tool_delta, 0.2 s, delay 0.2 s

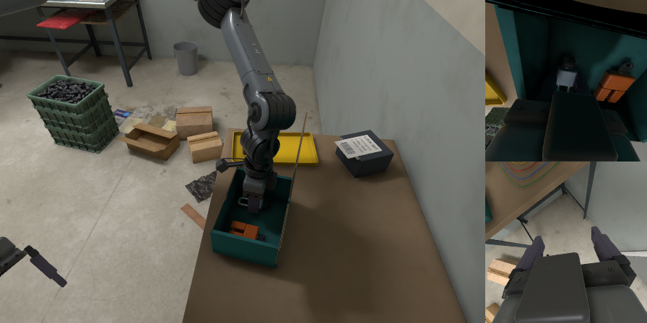R -360 533 183, 60 71 -37, -55 3 -84, 94. L 39 628 483, 0 100 0, -27 0 -96, 35. Base. Camera 651, 0 70 71, 100 -1 0

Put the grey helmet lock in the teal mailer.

R500500500 L501500500500500500515
